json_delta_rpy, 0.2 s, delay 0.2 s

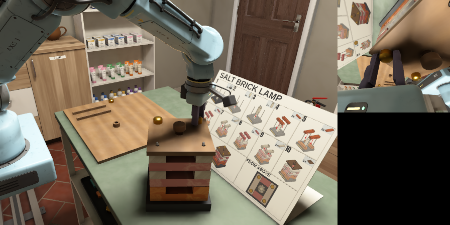R 528 -279 207, -1 0 -100, -90 -44 1, 28. Base. Camera 118 -741 544, 51 73 -46, 83 -56 2

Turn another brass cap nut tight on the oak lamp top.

{"arm": {"position": {"x": 0.2, "y": 4.5, "z": 0.0}, "rotation": {"roll": 0.1, "pitch": -0.1, "yaw": -22.4}, "grip": 0.00}}
